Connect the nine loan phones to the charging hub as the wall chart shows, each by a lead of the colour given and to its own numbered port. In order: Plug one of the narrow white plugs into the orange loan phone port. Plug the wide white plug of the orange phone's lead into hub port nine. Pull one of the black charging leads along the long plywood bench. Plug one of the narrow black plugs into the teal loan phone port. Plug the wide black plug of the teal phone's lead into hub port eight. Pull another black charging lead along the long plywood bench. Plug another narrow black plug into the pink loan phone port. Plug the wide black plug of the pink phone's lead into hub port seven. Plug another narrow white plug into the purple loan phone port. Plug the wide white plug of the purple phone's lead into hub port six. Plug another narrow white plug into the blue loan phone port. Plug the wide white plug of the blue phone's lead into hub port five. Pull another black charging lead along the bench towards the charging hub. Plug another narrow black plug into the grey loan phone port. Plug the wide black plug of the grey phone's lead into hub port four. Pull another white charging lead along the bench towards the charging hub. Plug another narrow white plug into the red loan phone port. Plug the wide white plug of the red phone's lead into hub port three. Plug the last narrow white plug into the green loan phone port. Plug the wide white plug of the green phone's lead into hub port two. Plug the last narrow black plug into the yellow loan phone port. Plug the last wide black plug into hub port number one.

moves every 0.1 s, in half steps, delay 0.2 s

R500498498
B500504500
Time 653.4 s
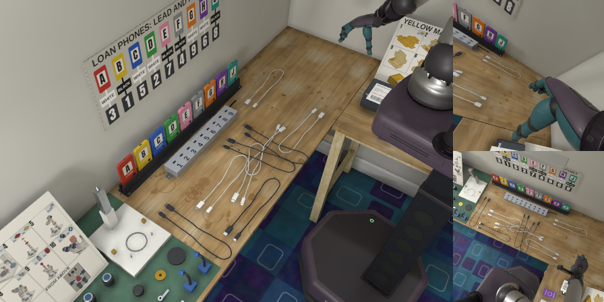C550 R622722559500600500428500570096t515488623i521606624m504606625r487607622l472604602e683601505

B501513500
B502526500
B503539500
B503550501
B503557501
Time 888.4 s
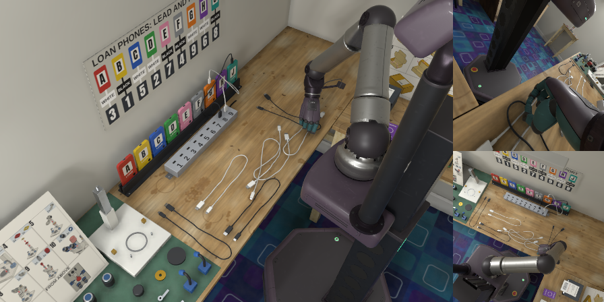C550 R588795521500600500487500401000t518539607i519551608m507545563r490543556l478542551e615669510

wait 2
Rt501512493i502490493m500500501l500500501
Rt501503497i501499497m500498503r500498504l501499503
Rt500494499i499510499m500499506r500497508l501498507
Rt500490501i498513500m500498508r500498505l500498505
Rt500489502i498513501m500499507r500500503
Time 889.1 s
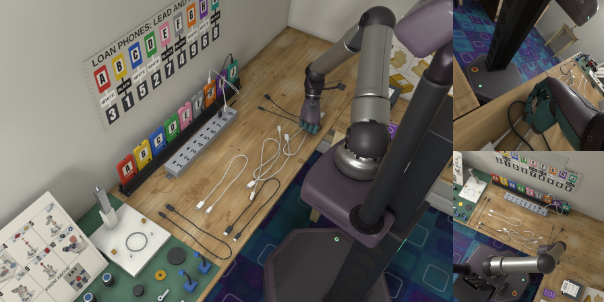C550 R588796521500600500487500401000t518539606i520552607m507543565r490542558l478541553e615670511

Rt500494501i499506501m499501506r500500502l500500502
hold
Rr500500502
R500498498i500499500r500500502l501500501
R500494498
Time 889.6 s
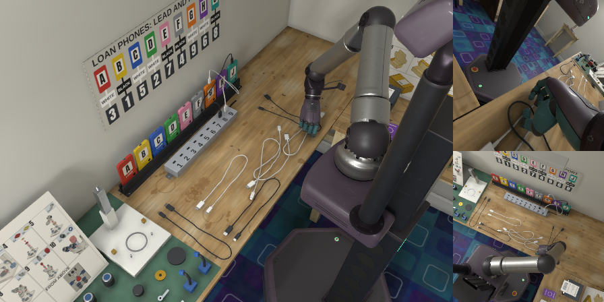C550 R588796521500600500487500401010t518529607i518565608m506544574r490540565l478540558e615670511

R500484498
R500470498l500500501
R502454498
R502438498
R502442498
R500460498
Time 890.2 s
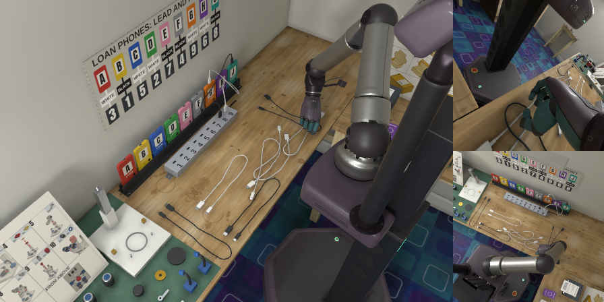C550 R588791520500600500487500401010t518529607i518565608m506544574r490540566l479539560e615667509

hold
hold
hold
hold
R507482493504510499500i500501500
R514468489510520498500
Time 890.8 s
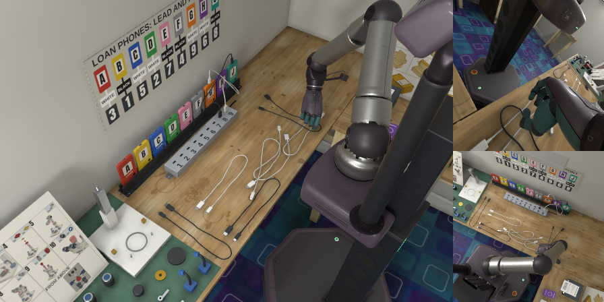C550 R588784520500600500487500401010t518529607i518565608m506544574r490540566l479539560e616662506

R518458486513542495500
R516462487515562495500
R510468490515576493500
R507472493515582493500
R504474497513584491500
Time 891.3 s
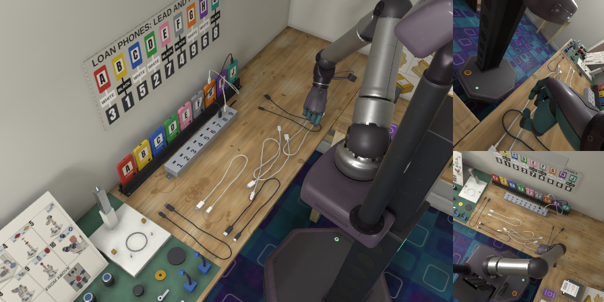C550 R590779519503600507463508407011t518529607i518566608m506544575r490540566l479539560e619654499

R498476500511584492500
R494480503508584490500
R491482506508584490500
R485486509506584491500
R482486514505586493500
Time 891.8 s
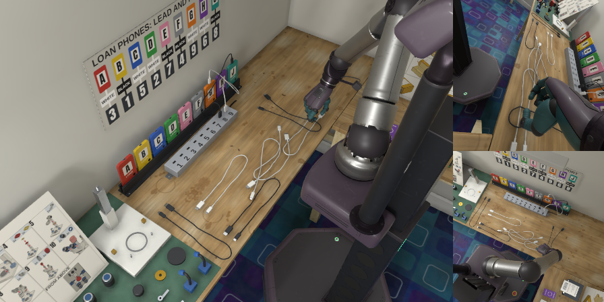C550 R591774519515598510419518444011t518529607i518566608m506544575r490540566l479539560e621645489

R479488516503586493500
R475490519501586496500
R471492520502584498500
R468494522502584498500
R464496525500584500500
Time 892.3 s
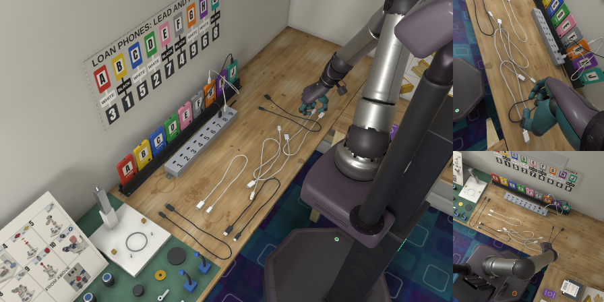C550 R587772522524597500403524501011t518529607i518566608m506544575r490540566l479539560e618640483

R463498528502586502500
R459500528503586504500
R455500531505586503500
R451502534505584505500
R446504537507584505500
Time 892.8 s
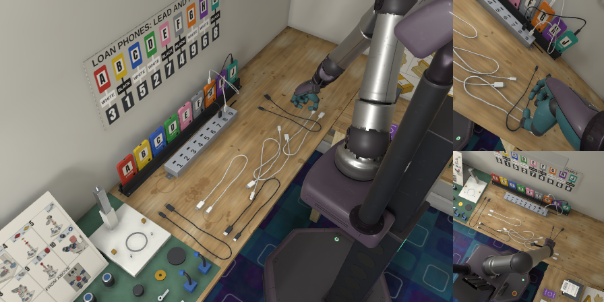C550 R579771527519597487420523556011t518529607i518566608m506544575r490540566l479539560e611638482

R444508537509584506500
R440510540511584506500
R437512541513584504500e391516507
R433514543515584503500e378522501
R427516547516584501500e379532505
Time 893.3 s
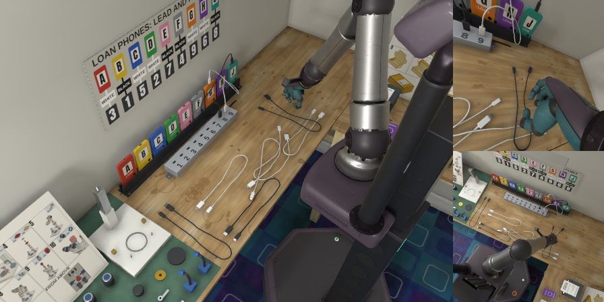C550 R567773535506599484465517592011t518529607i518566608m506544575r490540566l479539560e597638484

R426520549516584499500
R424526549516584497500
R424534547515580495500
R430544540513564495500
R441546532511542496500
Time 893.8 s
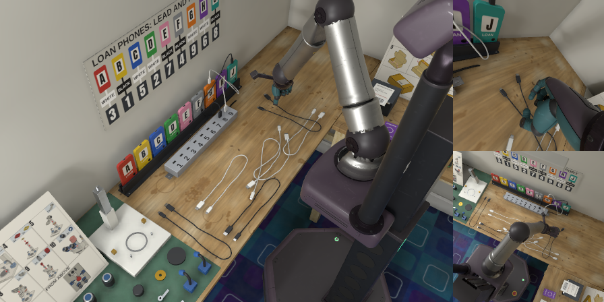C550 R552777546498600494524506597011t518529607i518566608m506544575r490540566l479539560e574645486

R463536521507522497500
hold
hold
hold
hold
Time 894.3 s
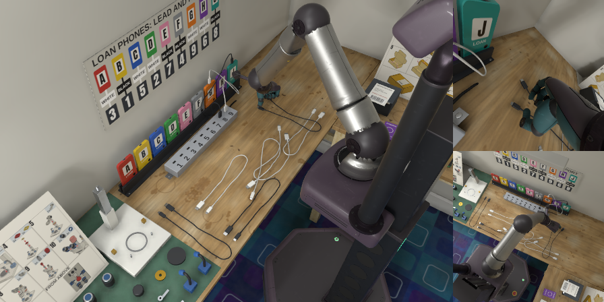C550 R543784552500600500547500588011t518529607i518566608m506544575r490540566l479539560e562656492

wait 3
R502498500
hold
hold
R502522502500502500500
R503544506500504500500
R503554504
R502548502
R502536500
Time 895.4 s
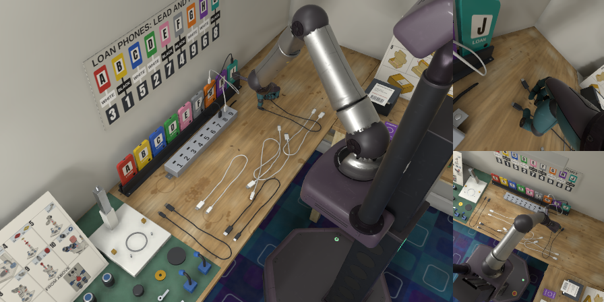C550 R543787552500600500547500588011t518529607i518566608m506544575r490540566l479539560e561659493

R502530500
R502524500
R502520500
hold
hold
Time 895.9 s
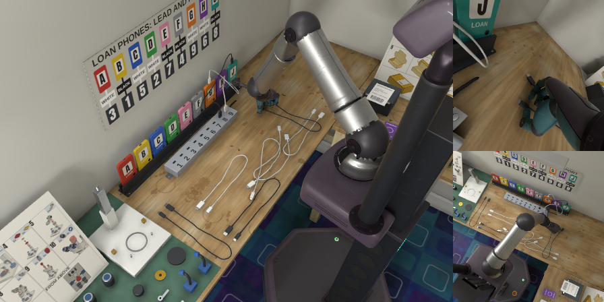C550 R543795553501600500548500588011t518529607i518566608m506544575r490540566l479539560e558665496

hold
Rt500505499i500495500
hold
Ri500495500
Rt500502500i501495500
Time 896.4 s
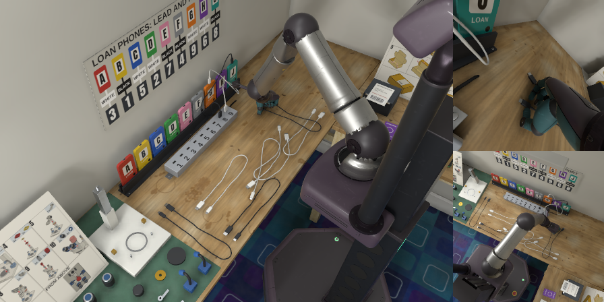C550 R543797553500600500548500588007t518531606i518564608m506544575r490540566l479539560e557666496

Ri501495500
Rt500501500i501495500
R500500498t500499500i500499500
Rt500502498i500497498m500500498r500500499l500500499
Rt501505497i501495497m500500497r500500497l501500497
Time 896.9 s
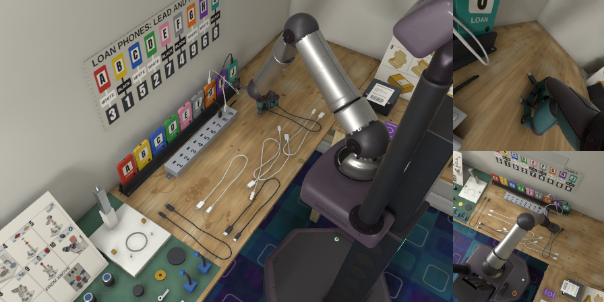C550 R543797553500600500548500588002t518534606i519558608m506544575r490540566l479539560e557666496

Rt501507496i501494496
Ri501493496m500500497r500500497
R502494500t500507498m500500497r500500497l501500498
R502488500m500500497l500500498
R502480500t500507497m500500497r500500497l500500498
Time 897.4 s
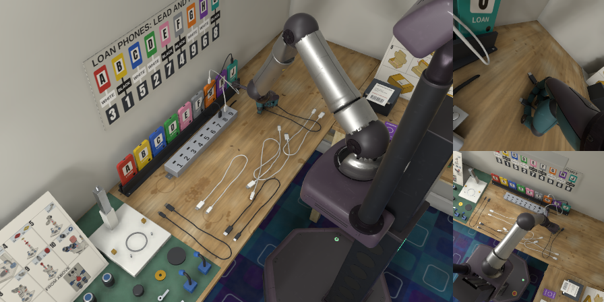C550 R543797553500600500548500588001t518534605i519557607m506544571r490540563l479539557e557666496

R502472500m500500497r500500497l500500498
R502464500
R502458500m500500497r500501497l500501498
R502466498
Rm501500497l500501498
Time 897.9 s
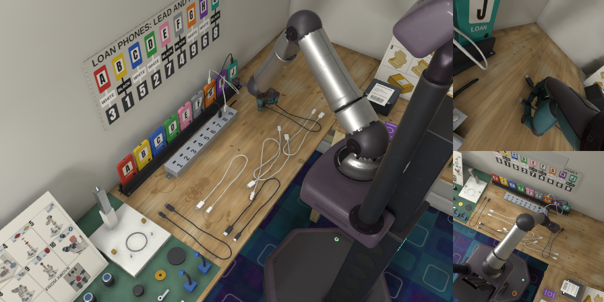C550 R543792553500600500548500588001t518535606i518558608m506544566r490540559l479540554e559663495

hold
Rm500501498r499501499l500501499
hold
hold
R495478493499486494500t501512494i503488493m500500501r500501500
R487458486499470486500t502517491i504483490
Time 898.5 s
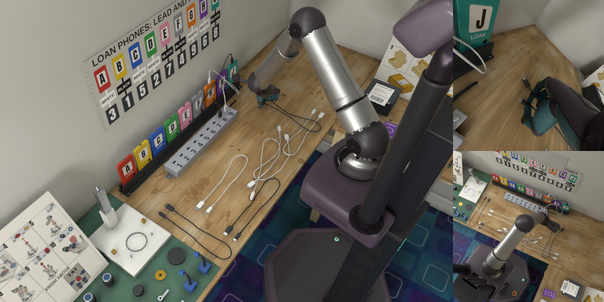C550 R543789552500600500548500588001t518535606i518558608m506545562r490542556l478541551e561660494

R477444476499450476500t501517490i503483489r500501500
R470444469502436469500t502518490i503482489
R463448464504428467500t502518489i504482488
R460452463505426464500m500500499
R456456462510426466500
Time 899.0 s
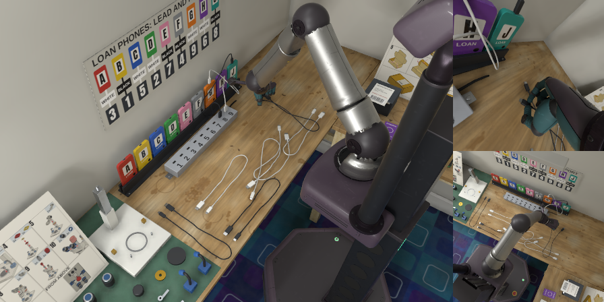C550 R540781549514599502522495597001t518535606i518557608m506545563r490543556l478542551e561655489

R454458462512424465500
R452460462514424469500
R450460461516424468500
R445460460519424472500
R443462460521424472500
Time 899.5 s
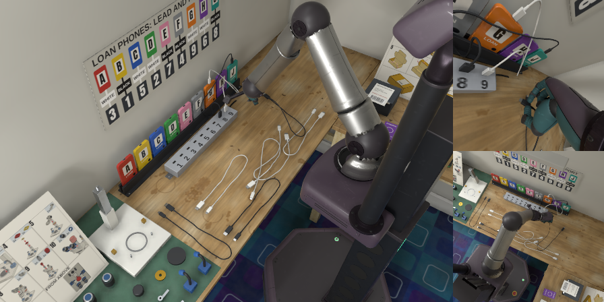C550 R531772542531592522467489594001t518535606i518557609m506545562r490543556l478542551e559648479

R441464460524426475500
R442466462526426475500
R440466463526424477500
R438466463526424479500
R436468461529424480500
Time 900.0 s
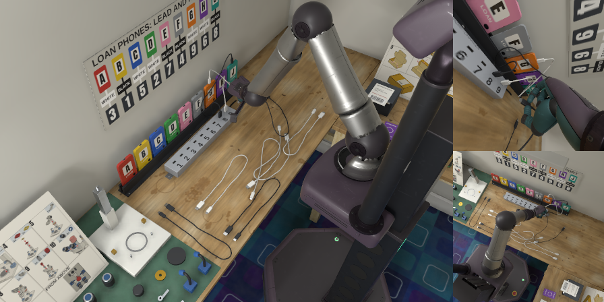C550 R519764536529580552422488562001t518535606i518557608m506545562r490543556l478542551e558644472

R434468464531424482500
R434470466532424484500
R435470468532424486500
R435472468532426488500
R433474470535426489500
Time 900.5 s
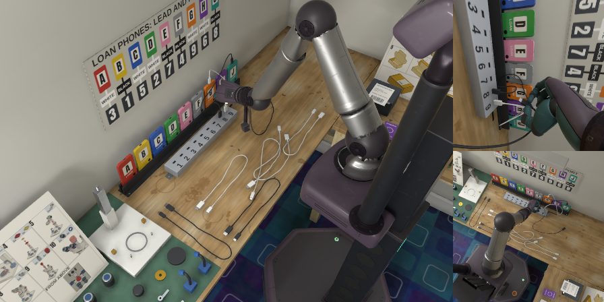C550 R504757529504564577401493511001t518535606i518557608m506545562r490543556l478542551e560642470

R431476470537426491500e514510532
R430478475537424493500
R430480477538424495500
R429482479538424497500
R427486481539426501500
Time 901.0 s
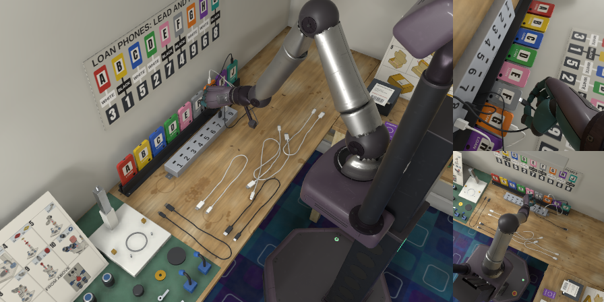C550 R488751524465544583409505459001t518535606i518557608m506545562r490543556l478542551e562643475

R426490484537428503500
R425496490535436501500
R424504494531448500500
R435514500522466500500
R450522504
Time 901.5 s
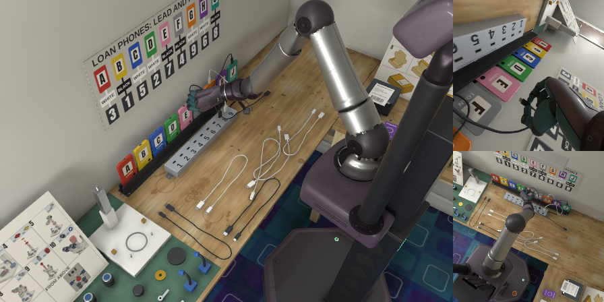C550 R471748519428524565438521424001t518535606i518557608m506545562r490543556l478542551e562649483

R470518504
R486510503502498500500
hold
hold
hold
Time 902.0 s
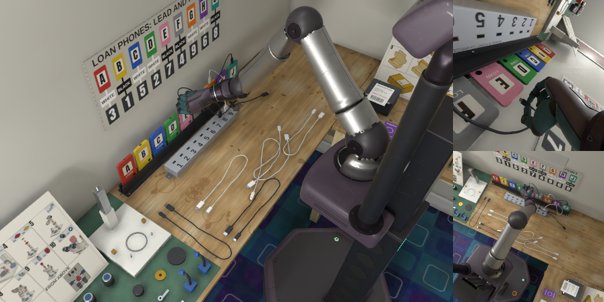C550 R462751520421520558447527420001t518535606i518557608m506545562r490543556l478542551e557655486

R502500500502500500500
R502502500
R502506500
R504510499
R504512499
R502510500
R502506500
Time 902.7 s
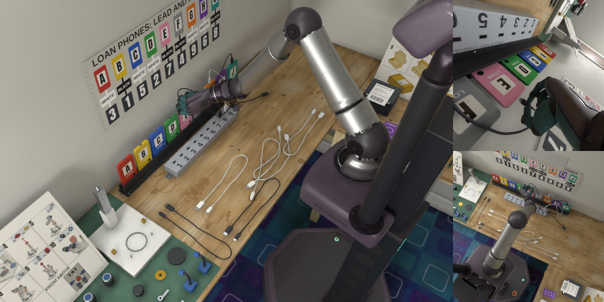C550 R462752520421520559447528420001t518535606i518557608m506545562r490543556l478542551e556656486

R502504500
hold
hold
Ri504482487r500501499
hold
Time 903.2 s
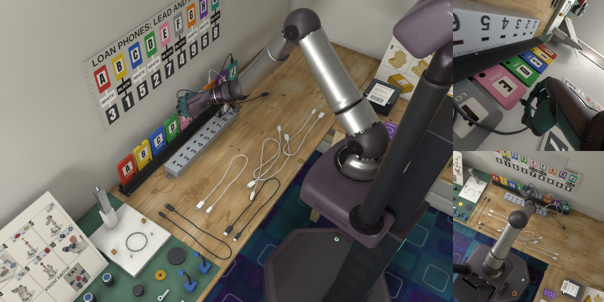C550 R462754520421519559447528420001t517535606i518557609m506545562r490543556l478542551e555657487

R506502501502496508500
R510502500504492522500
R513502502501492535500
R513504502493498540500
R513504504486502541500
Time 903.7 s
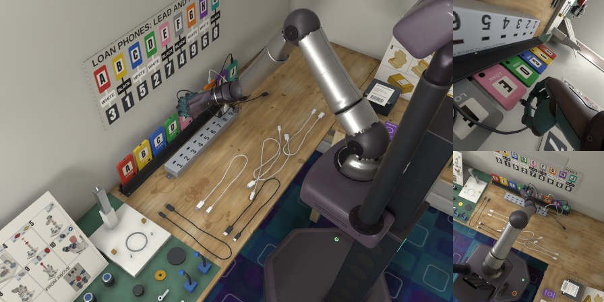C550 R462754519420516557448527419001t517535606i519557609m506545562r490543556l478542551e555658488

R511504506477506539500t502518490i504482486
R512504508472502534500
R510506508469492528500
R510506508470484524500
R509508506473478519500
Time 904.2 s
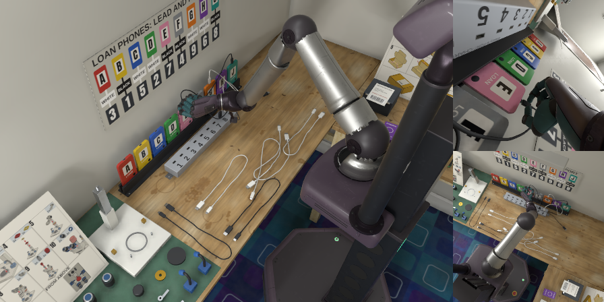C550 R464753520418500557443504418001t516535606i518557609m506545562r490543556l478542551e556669497

R509508504482482514500
R506510501494494509500
R504508497507510503500
R501510494517522495500
R501510494517518491500
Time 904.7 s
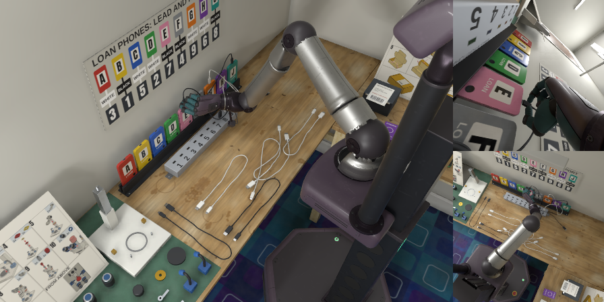C550 R465753521413497548453483413001t515535606i518557609m506545562r490543556l478542551e558677503

R502508498511504492500e502494498
R504506499503494495500
R504506501500492498500t506518490
hold
hold
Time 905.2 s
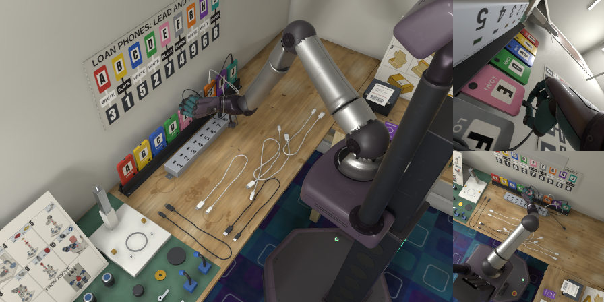C550 R465754520416496554446492416001t514535606i518557609m506545562r490543556l478542551e558675502

hold
hold
R502502498t504509496i502490494
R499498496500500500500t499500500i500499500
Rt500498500i500502500
R500494498500500498500t500495501i499505500
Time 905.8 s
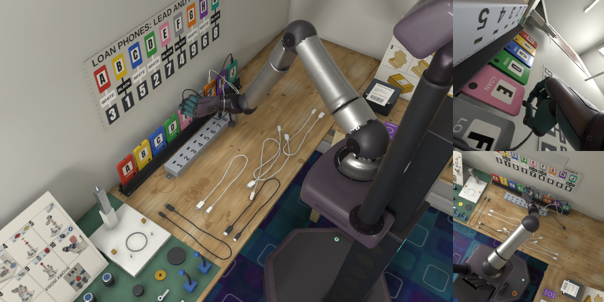C550 R465754520415496552448491415001t514535606i518557609m506545562r490543556l478542551e558676502

R498486500493502485500t501493501i499508499m500499503r500499502l500499501
R495474505488506470500t503494500m500499507r500496504l500499503
R495470507482508459500t503499499i500503499m500498507r500499505
R495472505481510455500t503502499m500499507r500499503l501498506
R497482505485508466500i500499500m500500505r500501505l501500503
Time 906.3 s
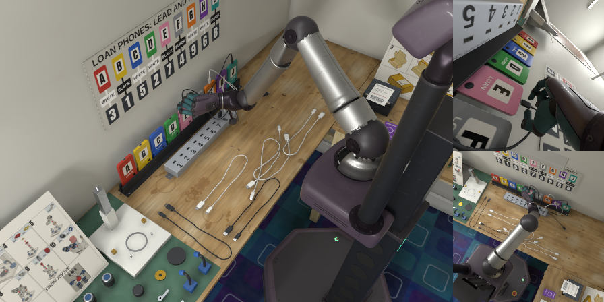C550 R464752521416506554446493416011t515527607i517565608m506544567r490541559l478541553e559671500

R500488502m500501504l500501503
Rl500500502
R502498500r500500502
hold
Rr500499501l501500501
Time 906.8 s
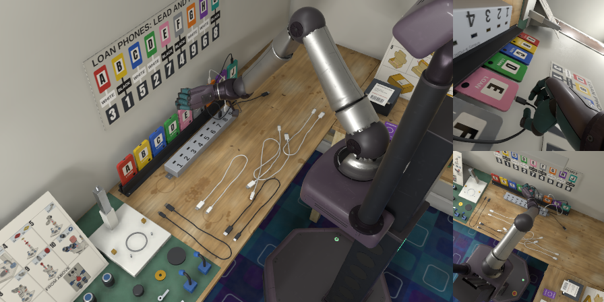C550 R463750521421525556442497419009t517530606i518565608m506543574r490541564l478540558e560660493

R502498500498500500500t500504500i501495500r500499501l501500501
R502498502494500503500
R502496502491500506500t500504500i501495500
R504498501489500508500i500495500
R504498501491500508500t500502500i500495500
R502500500491500508500t500497500i500495500
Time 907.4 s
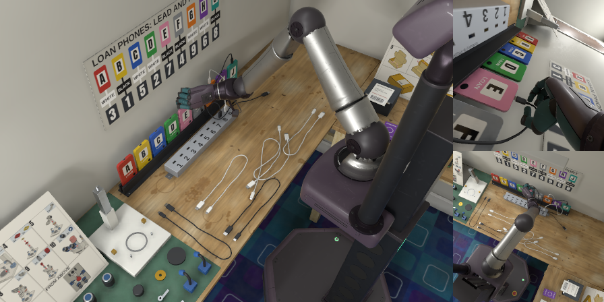C550 R463750522421526555442493419002t517534606i519559608m506544574r490540566l479539560e560660493

R502500500491500508500i501495500
R504500499489500508500i501495499
R506502501491500506500i501495499
R506506501i500495498
R504508501t500501500i500499500
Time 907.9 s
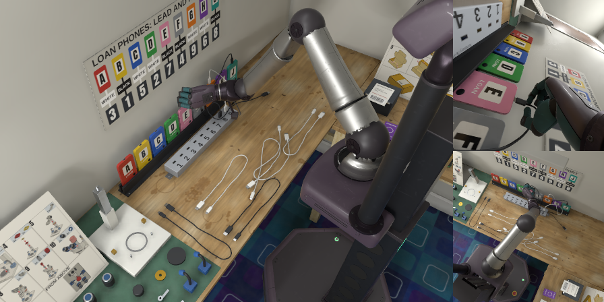C550 R463750522419525553442485420001t517532606i519552608m506544574r490540566l479539560e561662496

R505510503t501504499i501497498m500500499r500500499l500500499
R504512501t501507498i501495497m500500497r500500497l500500497
R502514500t501506497i501494496
R502518498t501506497i501493496m500500497r500500497l501500497
R502520500m500500497r500500497l501501498
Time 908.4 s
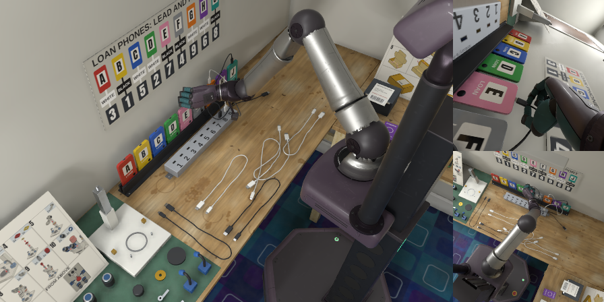C550 R464751522419525553443482420000t517535606i519551608m506544572r490540564l479539558e561664497

R504520499m500500497l501501498
R506520499m500500497r500500497l500500498
R506512499m500500497l500500498
R506504499t501504499m500500497r500501497l500500498
R506500499i501493496m500500497l500501498
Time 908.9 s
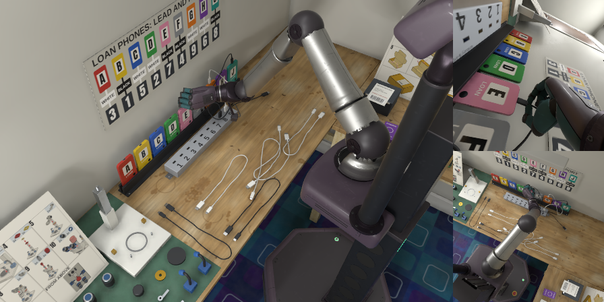C550 R463752522419525553443482420000t517537605i519550607m507544568r490540560l479540554e560665497

Rm500500497r500501498l500501498
Rt501504498m500501498
Rt500504498i499494497r499501499l500501499
Rm500501499
Rt500505498
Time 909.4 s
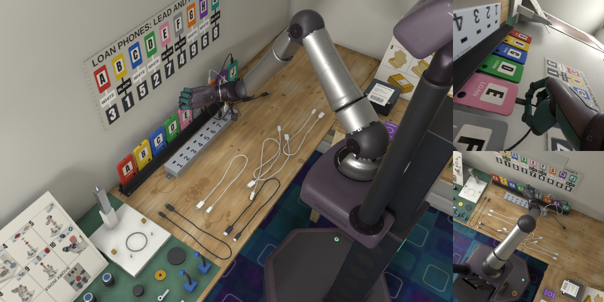C550 R463751522419526553443482420000t518538605i522547606m507544563r490541557l478541552e561664497

Rr500501499
R502500502t500502499i499499498m500499502r500500501l500499501
R502498502t500498501i499507501m500498507r500499506l501497503
Rt500494503i498514502m500499507r500499505l501498507
R502496500t500493503i498514502
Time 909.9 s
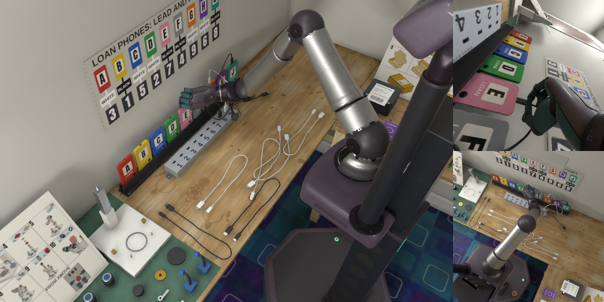C550 R464752522419526553442483420000t518538605i520548606m507544564r490542557l478541552e561664497

R504492497t500496500i498512501m500500502r500500502l500500504
Rm499500505r500500502
Ri500501500r500500502l500500502
Ri500498500m500500503r500500502
Rr500500502
